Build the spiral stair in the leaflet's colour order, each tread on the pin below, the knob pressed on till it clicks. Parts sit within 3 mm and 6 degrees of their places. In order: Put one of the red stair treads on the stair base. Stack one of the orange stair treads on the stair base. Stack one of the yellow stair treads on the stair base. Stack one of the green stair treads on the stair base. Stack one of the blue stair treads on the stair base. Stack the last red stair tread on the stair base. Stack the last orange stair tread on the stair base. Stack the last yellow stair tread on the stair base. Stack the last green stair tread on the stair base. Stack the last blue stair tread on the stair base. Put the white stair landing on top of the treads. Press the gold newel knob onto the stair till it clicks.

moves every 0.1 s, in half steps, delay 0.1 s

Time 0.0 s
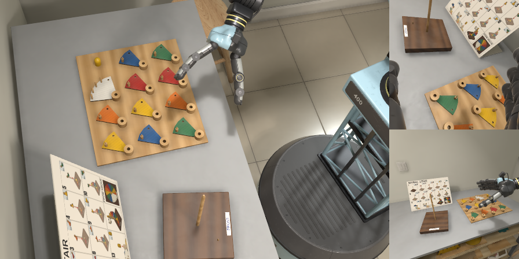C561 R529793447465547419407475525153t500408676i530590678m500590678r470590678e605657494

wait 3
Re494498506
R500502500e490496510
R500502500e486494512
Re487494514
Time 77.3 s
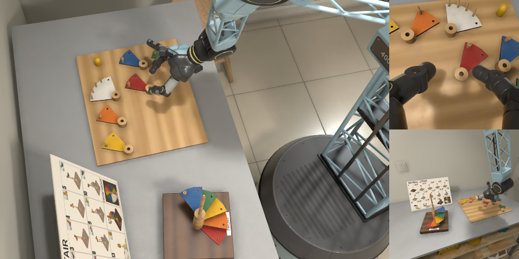C561 R487830477434575501497496600052t500462676i530623659m500537678r470624657e543672436

R495534512500500500500e491538509
R500522500
hold
hold
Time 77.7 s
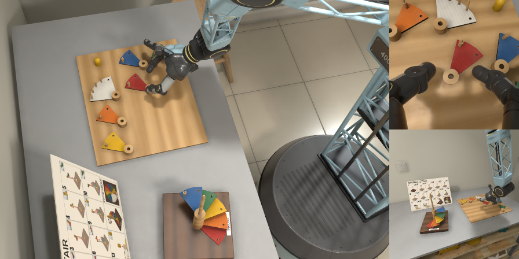C561 R485836480434575501497496600052t500462676i530623659m500537678r470624657e542677437

hold
R502508499t500501500i500502498m500499500
R502518499t500505500m500496500
R502528499
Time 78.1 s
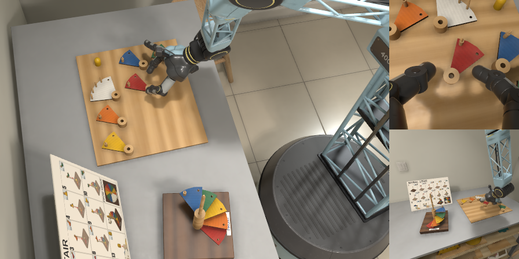C561 R486838480434575501497496600050t500463676i530622659m500535678r470624657e542679437

R502532499t500505500m500496500
R502534499t500505500m500496500
R500528500t500505500m500496500
R500524500t500505500m500496500e496524497
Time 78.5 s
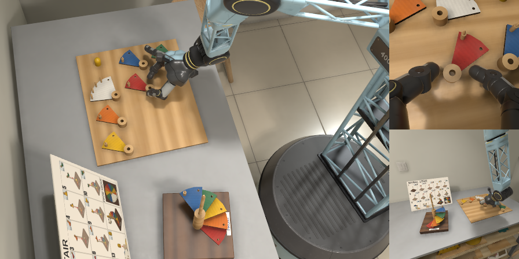C561 R485844480434575501497496600039t500469676i530622660m500530678r470624657e541685438

R502518499t500505500m500496500e497522495
R502514499t500505500m500496500e498516496
R500510500t500505500m500496500e498514496
R500506500t500505500m500496500e499506498
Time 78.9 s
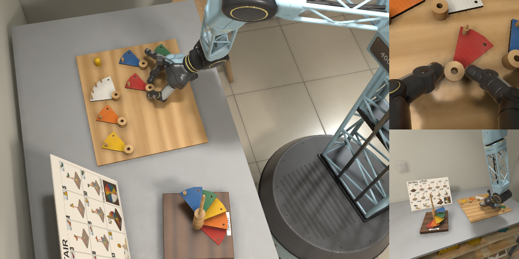C561 R486847480434575501497496600030t500474676i530622660m500526678r470624657e540688438

Rt500499500m500500501
Rt500504499i500502498m500493498r500499502
Rt500509497i500498502m500485495r500495504
Rt500513495i500494505m500479492r500493506
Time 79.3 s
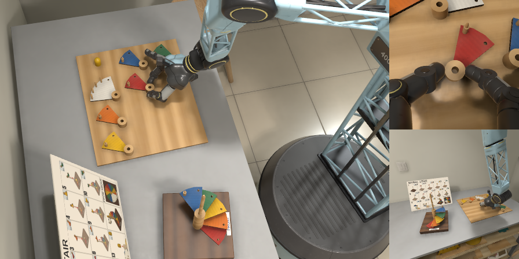C561 R486848480434575501497496600026t500475676i530621661m500524678r470623658e540689438

Rt500513495i500492506m500481493r500492506
R500496500t500514495i500492506m500481493r500492506
R500478500i500494504r500492506
R501456497m500480493r500492505
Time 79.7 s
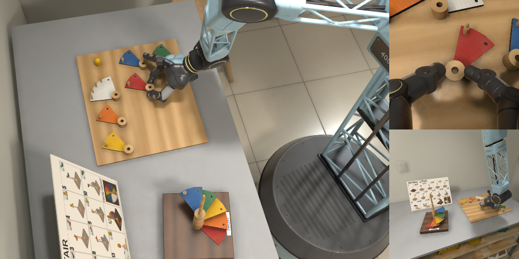C561 R486846480433575501497496600024t500476675i530608670m500524677r470613666e540687438

R504432486r500492505e510436485
R509418470i500503498r500492505e516418471
R516416441i500503498r500492505e521414450
R525420416r500492504e526416429
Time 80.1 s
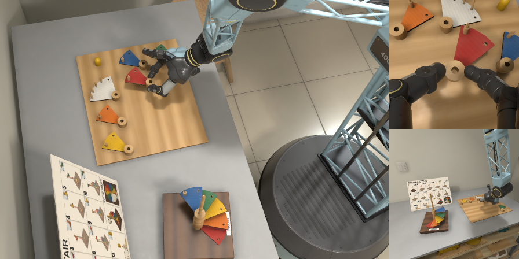C561 R487833476433574501497496600024t500476675i530605672m500524677r470604671e542676435

R530428400r500492504e531422413
R532434394500502500500
R533440392
R533440392e545434415
